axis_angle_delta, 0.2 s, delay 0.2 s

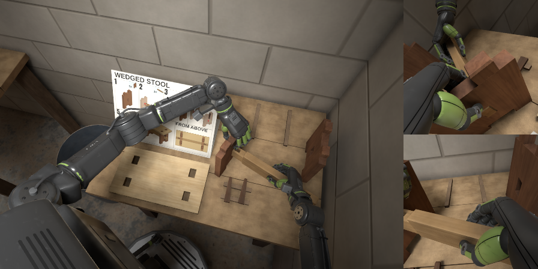R 585 -123 114, -8 66 -75, 99 13 1, 21, tips 17 35 123, 23 70 125, 4 70 124, -12 82 122, -28 84 109. L 575 59 159, -7 -3 -100, 1 100 -3, 17, tips 20 -37 123, 23 -70 125, 4 -68 123, -12 -81 122, -27 -82 109. Base. Camera 203 -159 1036, 33 32 -89, 67 -74 -2

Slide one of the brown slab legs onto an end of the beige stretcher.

right position: -0.4 3.7 0.0; rotation: 0.59 -0.33 -0.74 0.1; gripper: 0.6; thumb: 0.1 2.1 -0.9; index: -0.1 -1.0 -0.3; middle: 0.0 -0.9 -0.4; ring: 0.0 0.0 0.0
left position: -0.1 0.1 -0.4; rotation: 0.88 0.45 0.11 0.3; gripper: 0.3; thumb: 0.0 -2.6 -1.2; index: -0.1 1.5 -0.4; middle: 0.0 1.2 -0.5; ring: 0.0 0.0 0.0
base: 0.0 0.0 0.0
